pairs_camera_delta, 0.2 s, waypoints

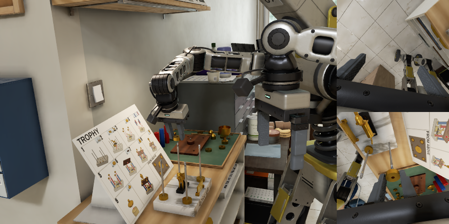R 29 81 1042, 22 80 56, -89 -6 44, 29. L 210 73 579, 6 97 25, -18 -24 96, 110. Base. Camera 535, -6 -97 -25

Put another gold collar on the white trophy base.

R: position x=+0 y=+7 z=+3 rotation rx=+0.0 ry=+0.0 rz=+0.0 grip=-8 | L: position x=+0 y=+0 z=+0 | base forward=+0 left=+0 turn_left=+0.0
